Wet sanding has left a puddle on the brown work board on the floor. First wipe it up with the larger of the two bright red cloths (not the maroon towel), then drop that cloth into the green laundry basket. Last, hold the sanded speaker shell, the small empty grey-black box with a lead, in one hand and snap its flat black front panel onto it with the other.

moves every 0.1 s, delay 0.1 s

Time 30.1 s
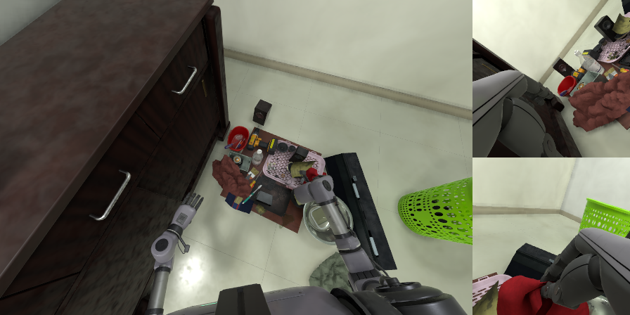C569 R606700299521589540596473509000t514539624i521550626m505549626r489547622l472549609e598642202 L448706262499591542448536423096t515512623i526395624m505394625r484394622l460398603e439639152 E491569

hold
hold
hold
hold
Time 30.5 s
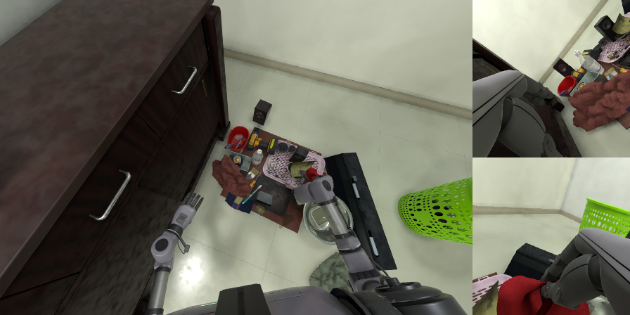C569 R606700299521589540596473509000t514539624i521550626m505549626r489547622l472549609e598642202 L448706262499591542448536423096t515512623i526395624m505394625r484394622l460398603e439639152 E491569

hold
hold
hold
hold
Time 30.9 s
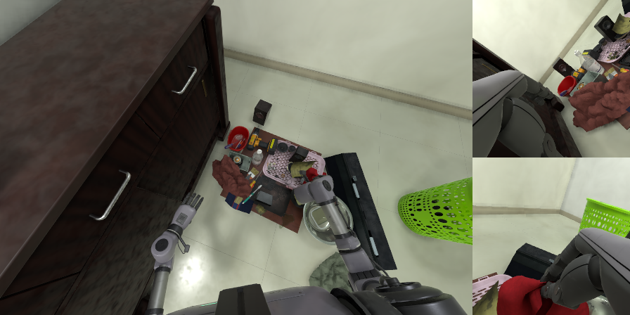C569 R606700299521589540596473509000t514539624i521550626m505549626r489547622l472549609e598642202 L448706262499591542448536423096t515512623i526395624m505394625r484394622l460398603e439639152 E491569

hold
hold
hold
hold
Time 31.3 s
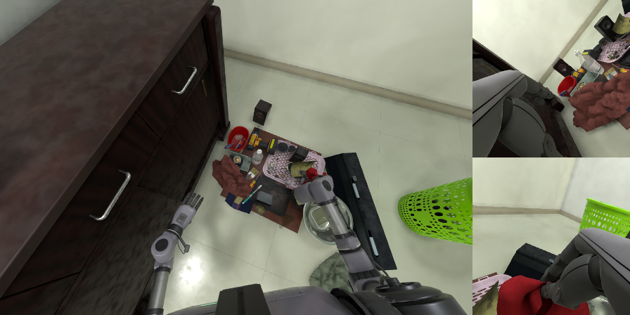C569 R606700299521589540596473509000t514539624i521550626m505549626r489547622l472549609e598642202 L448706262499591542448536423096t515512623i526395624m505394625r484394622l460398603e439639152 E491569

hold
hold
hold
hold
